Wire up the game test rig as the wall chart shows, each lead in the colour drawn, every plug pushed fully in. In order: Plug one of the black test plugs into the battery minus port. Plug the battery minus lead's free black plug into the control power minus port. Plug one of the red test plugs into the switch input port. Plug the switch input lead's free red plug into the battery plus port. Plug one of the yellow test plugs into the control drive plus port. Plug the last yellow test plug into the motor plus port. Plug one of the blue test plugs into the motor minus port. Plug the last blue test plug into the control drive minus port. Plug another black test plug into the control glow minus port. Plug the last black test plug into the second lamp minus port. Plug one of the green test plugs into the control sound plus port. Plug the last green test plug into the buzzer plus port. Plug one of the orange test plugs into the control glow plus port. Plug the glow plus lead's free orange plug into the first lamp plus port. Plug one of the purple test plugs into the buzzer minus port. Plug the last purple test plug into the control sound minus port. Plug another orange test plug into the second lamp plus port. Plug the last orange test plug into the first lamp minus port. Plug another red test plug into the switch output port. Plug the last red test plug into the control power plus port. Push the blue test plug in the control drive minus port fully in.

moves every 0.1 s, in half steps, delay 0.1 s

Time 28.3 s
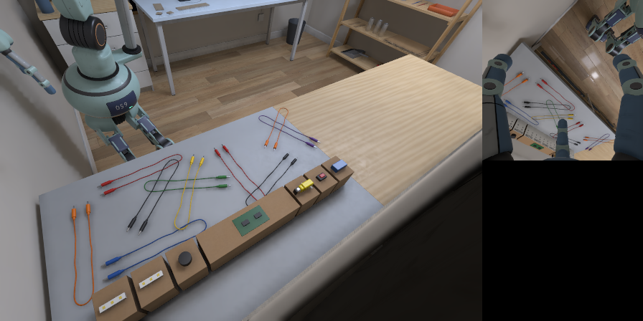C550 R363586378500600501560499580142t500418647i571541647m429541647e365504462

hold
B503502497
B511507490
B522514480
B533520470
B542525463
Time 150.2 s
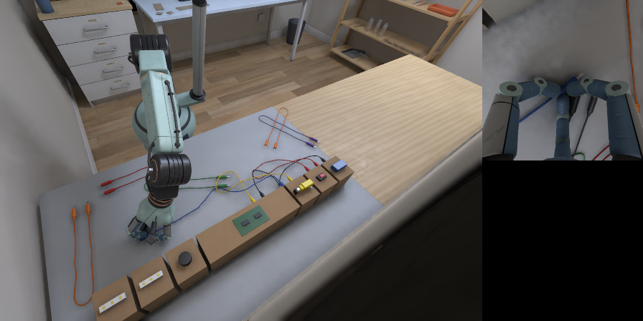C550 R445656309464590474413478545009t500488633i513507633m491505633e443574405

Rt500499499i495497500m501500500
Rt500503498i498499499m503498497
Rt500506497i497498497m505497495
Ri497499498
hold
Rt500504498i499499501m504495496
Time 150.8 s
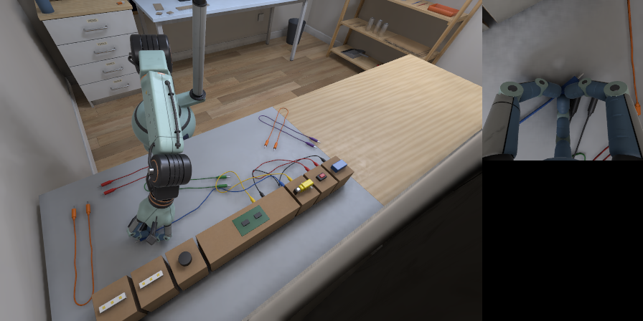C550 R445657309464590474413478545005t500489633i510506630m492506633e443574405

hold
hold
hold
R498500501
R498496501i501500502m504494495
R500488500
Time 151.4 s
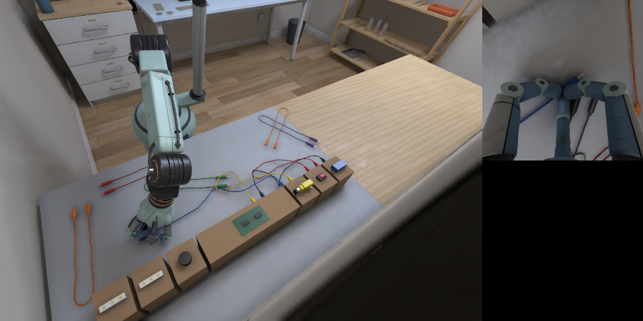C550 R445657309464590475413478545005t500489633i509505630m492505633e443574405

R500478500t500503498i502501502m503496496
R500470500i499499500m504498497
R500466500
R500464500
R500466500
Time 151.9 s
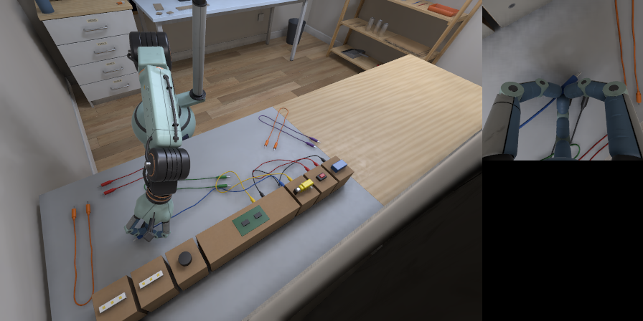C550 R445651309464590475413478545005t500490633i510505631m492505633e442573406

R500480500
hold
R500500500
hold
R504498503t500504498i498499499m505496497
R521488513500492500500t500505497i497498498m506495495
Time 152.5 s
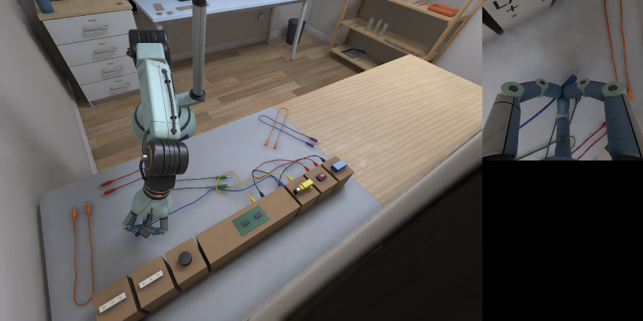C550 R445646309464590475413478545004t500490633i509505631m492506633e442572407

R546478529501480497500i496498498m507495495
R574478546503456494500i497499498m507495494
R591486557505434493500t500506496i497499498m507494494
R595494559501422493500i496498498m508494494
R592500554496418493500t500507496m509493493
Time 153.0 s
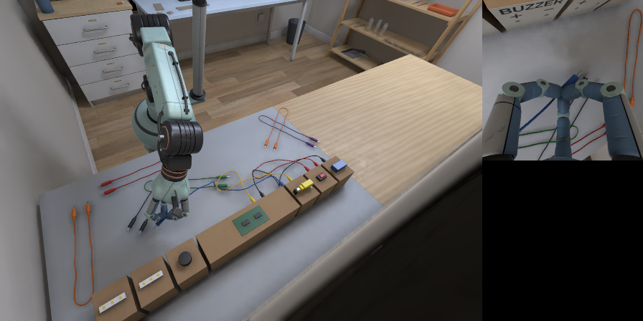C550 R463642320480592466402481508002t500491633i507504629m493506633e442562421

R588502552491418496500t500507495i495497497m510493492
R587504550486420499500m510492492
R591506548478422501500t500508495
R594510546474424503500
R593512540475432505500
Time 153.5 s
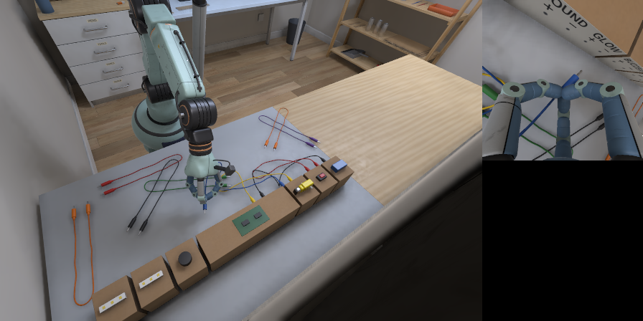C550 R485643332509587451418479447001t500491633i506503630m493506633e439556432

R585514528477446504500
R567514513483466503500
R547512501491482500500
R525508495t500507496i496498498m509493493
Rt500506496i497498498m508493494
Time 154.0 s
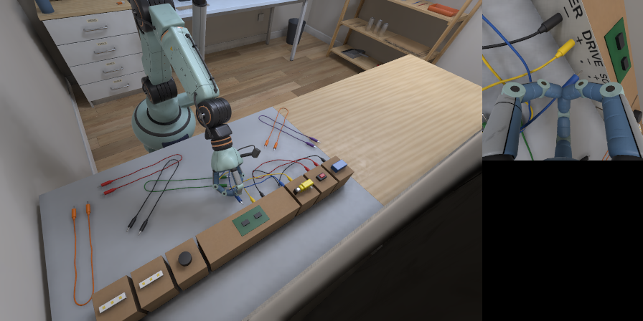C550 R506645337528578444447464423001t500492633i506504630m493506634e441556433

hold
hold
R508502493506504503500
R515504489512506509500
R510508490508504507500
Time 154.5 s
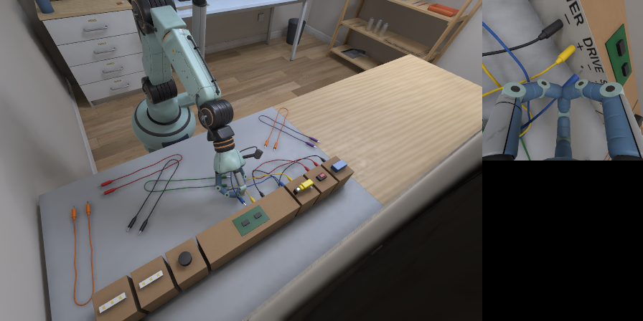C550 R507646337527579446447465423001t500492633i507504630m493506634e442557432

R500506491504502503500
R496506493
R498506492
R498506492
R496506493
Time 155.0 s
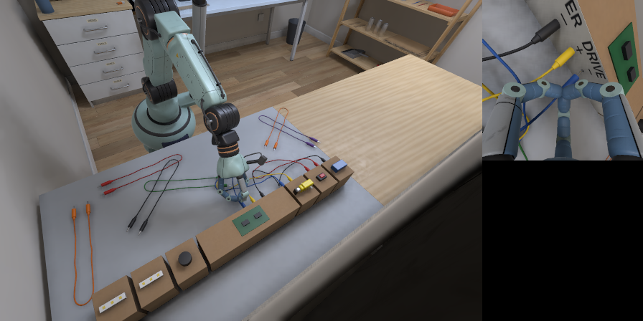C550 R508648334524583449447467422001t500492633i507504630m493506634e445559429

R502504495
R506500494
R508498493
R508496493t500507495i496498497m509493492
Ri495497497m510492492
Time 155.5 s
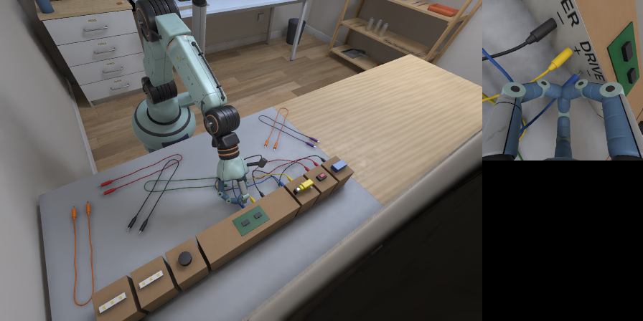C550 R508648333523583449447467422001t500491633i507503630m493506634e446560427

Rt500508494i494497496m511492491
hold
hold
R503500494494500497500t500512491i489494491m516489485
R505500493489500492500t500518486i483491484m522485477
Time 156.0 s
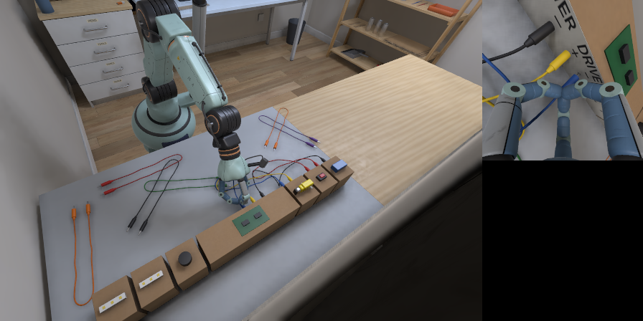C550 R509648332523583449447467422001t500491633i506503630m493506634e446560427

R505498493485500490500t500518485m522485476
R506500490485500490500i483490483m523485476
R507500487485500490500
R509500488488500491500
R511500487
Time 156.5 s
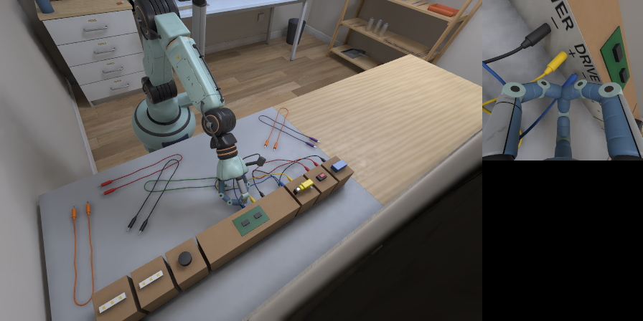C550 R510648331530573439443462427000t500492633i506503630m493506634e445559429

R509498491496500497500
R507498492
R504498495
R503498496
hold
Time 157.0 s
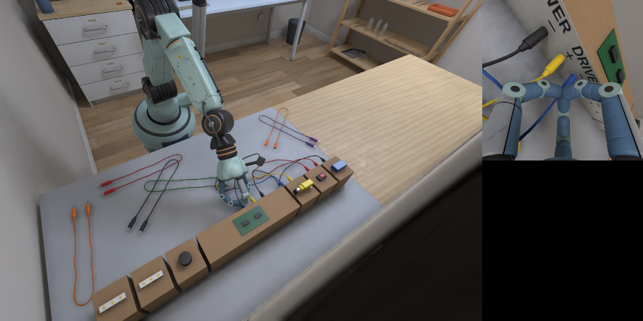C550 R510648331531572437443461428000t500492633i506503630m493506634e445558429

hold
R501500497t500516487i485492486m520486479
R500498500t500505493i495497494m509493489
R499498503t500493498i507504501m495501497
R496498505t500488500i511507503m490504499
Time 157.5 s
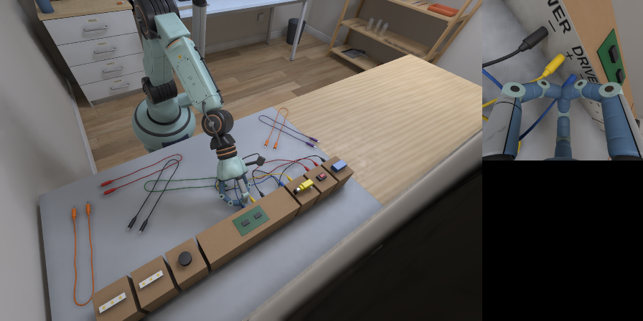C550 R510648331531571437443461428002t500490631i507503629m493506632e444558429

R492496511t500488501m488505500
R487492514t500490502m492504502
R472486516502502499500t500494501i503502501
R451480516504506500500t500498500
R423478511512514500500t500502500
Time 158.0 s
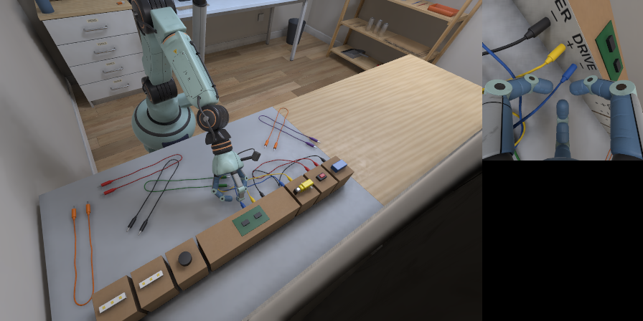C550 R505646334531572437442462428026t500477633i517510633m482510633e442556432

R404482505516522500500t500503500
R398486497518528499500t500503500
R395490492521532500500
R392494487521534500500
R391498485519536501500
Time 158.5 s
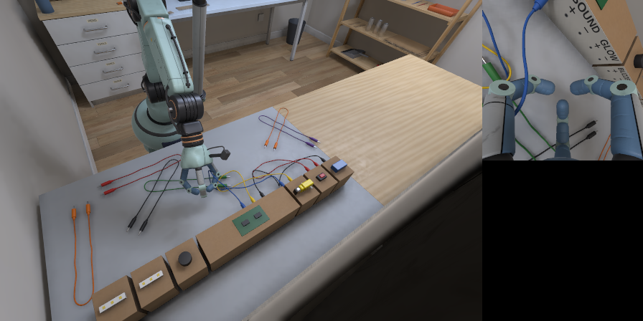C550 R478642335518581443426473439025t500480633i517510633m482510633e434552440

R394500483515536503500
R394500482514538504500
R392502483514536504500
R391506481512534505500
R401508482509528504500t500504499
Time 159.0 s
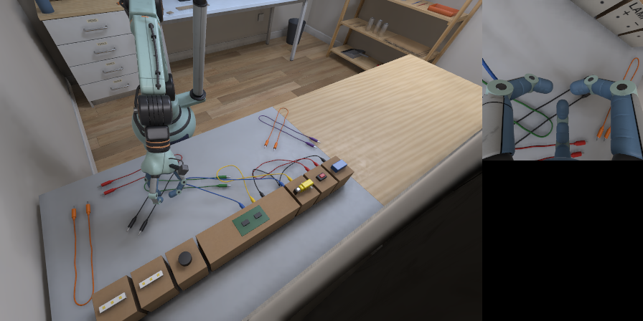C550 R450642330498588453409478463026t500478633i517510633m482510633e433552438

R420512480506522503500
R444514481504514503500t500500499
R463514486
R483510494t500499500
R495504498
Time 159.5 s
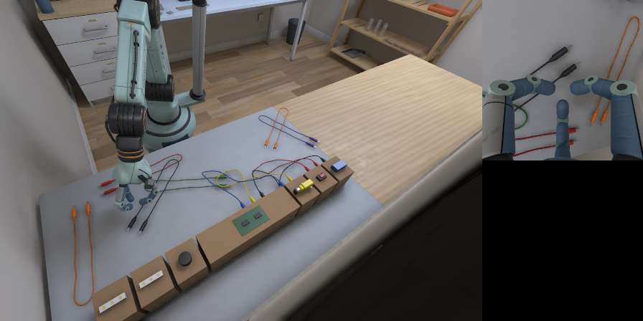C550 R432646326491590457405479476024t500480632i517510633m482510633e432554432

hold
hold
hold
R498524485509502500500
R495546471517502497500
R493550472514500497500
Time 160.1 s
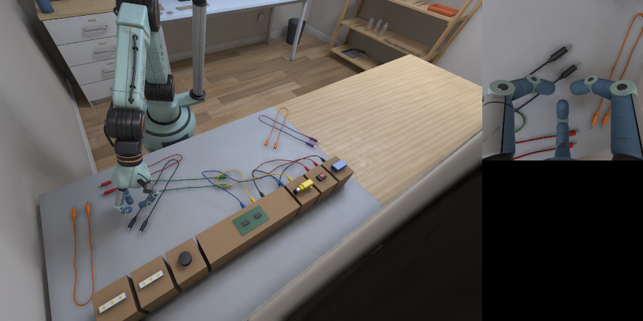C550 R432649324490592461405480475025t500480632i517510633m482510633e432555430

R496534484
R498522492
R499518494
R500512496
R499508498m501500500
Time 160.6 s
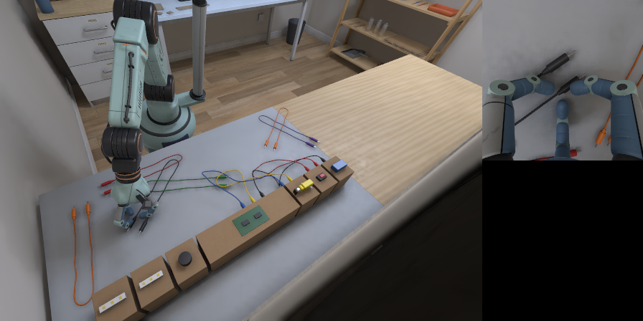C550 R431657321492593465405482475024t500480632i517510632m483510632e432560421

hold
hold
Rt500500501i501500501m500500501
Rt500505501i497498501m504497501
Rm504497500
Ri496498500m504497500
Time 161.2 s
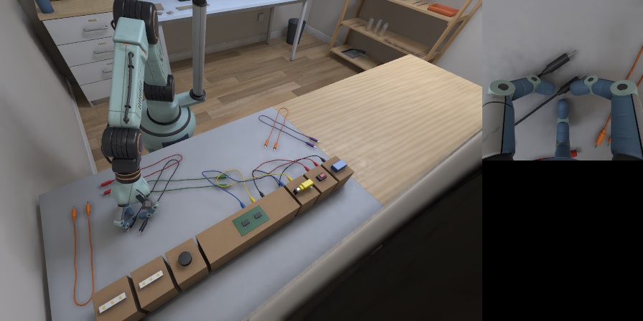C550 R431657321492593465405482474022t500481633i517510632m484510633e432560421

Rt500505500i496497501m505497500
hold
Rt500505500m504497500
Rt500505499i496497500m505497499
Rt500500499
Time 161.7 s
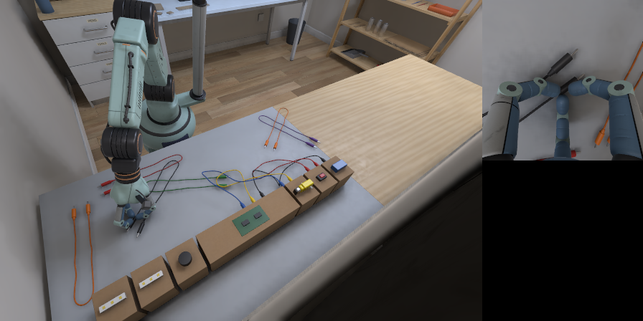C550 R431657320492593464405482475011t500488633i515509632m491506633e432560421

Rt500501499i500499500m501500499
Rt500503498i497498499m504498497
Rt500505497i496498498m505497496
hold
hold
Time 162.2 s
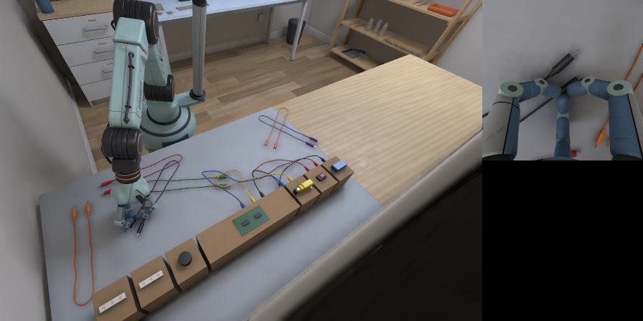C550 R431657320492593464405482475007t500489633i513507630m492505633e432560421

Rt500504498
hold
hold
R500504500
R500500500
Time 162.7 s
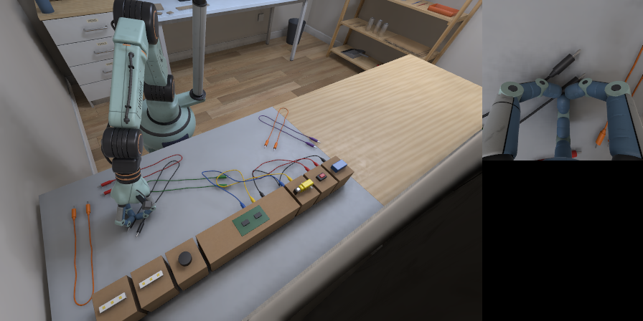C550 R431657321492593465405482475005t500490632i510506629m493506633e432560420

R500494500
R500484500i500500501m504496497
R498474501t500503498i501500501m503496497
R498468501
R500464500
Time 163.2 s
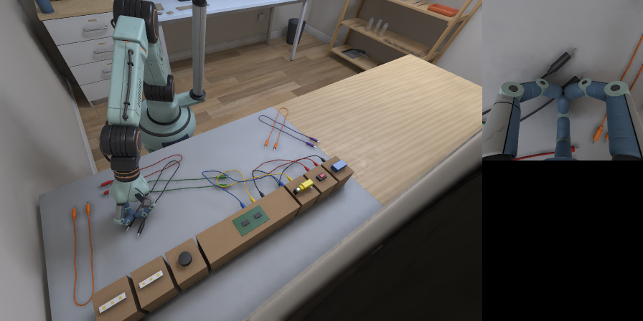C550 R431653321492593465405482474005t500490633i510506630m493506633e432559422

R500464500
R500474500
hold
hold
hold
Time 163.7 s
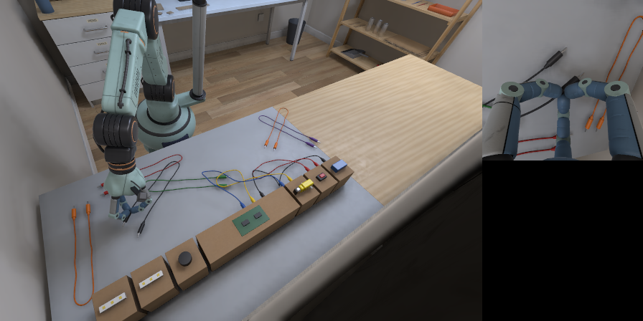C550 R431647321492593465405482475005t500490633i510506630m493506633e432558424

R524484502500494500500t500504497i498499499m506495495
R553472505500484500500t500505497i497499499
R584478506499464498500
R606492505498444497500m507494495
R617502501495432496500i499499500m507494494
